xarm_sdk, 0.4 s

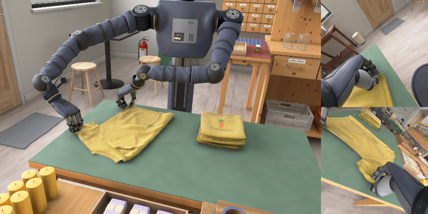R 534 -433 17, -3 7 -100, 29 96 6, 13, tips 16 36 122, 21 63 124, 4 66 125, -12 64 122, -28 66 109. L 280 -256 17, -8 5 -100, 21 98 3, 12, tips 16 -37 121, 21 -62 124, 4 -66 125, -12 -64 121, -28 -66 109. Base. Camera 1471 15 583, -90 -8 -43, -11 99 3
right.set_servo_cartesian([533.9, -433.1, 16.6, 176.8, -2.8, 163.5])
right.set_gripper_position(114)
right.move_thumb(15.9, 36.5, 122.3)
right.move_index(20.9, 62.8, 124.5)
right.move_middle(4.0, 65.9, 124.7)
right.move_ring(-12.2, 64.1, 121.7)
right.move_little(-28.0, 66.1, 108.8)
left.set_servo_cartesian([279.6, -255.9, 16.5, 178.3, -4.9, 167.8])
left.set_gripper_position(103)
left.move_thumb(15.7, -37.4, 121.4)
left.move_index(20.7, -61.8, 123.9)
left.move_middle(4.1, -66.2, 124.5)
left.move_ring(-12.2, -64.3, 121.4)
left.move_little(-27.9, -66.2, 108.8)
base.move(0.0, 0.0, 0.0)

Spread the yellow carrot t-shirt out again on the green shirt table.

right.set_servo_cartesian([534.9, -429.1, 16.4, 176.8, -2.8, 163.4])
right.set_gripper_position(0)
right.move_thumb(18.1, 59.1, 112.6)
right.move_index(20.4, 48.6, 119.6)
right.move_middle(4.0, 56.6, 122.1)
right.move_ring(-12.2, 59.6, 121.7)
right.move_little(-28.0, 61.9, 108.8)
left.set_servo_cartesian([280.9, -251.5, 16.1, 178.3, -5.0, 167.8])
left.set_gripper_position(104)
left.move_thumb(15.7, -37.3, 122.6)
left.move_index(21.2, -58.8, 124.0)
left.move_middle(4.1, -62.2, 125.4)
left.move_ring(-12.2, -58.2, 121.4)
left.move_little(-27.9, -60.2, 108.8)
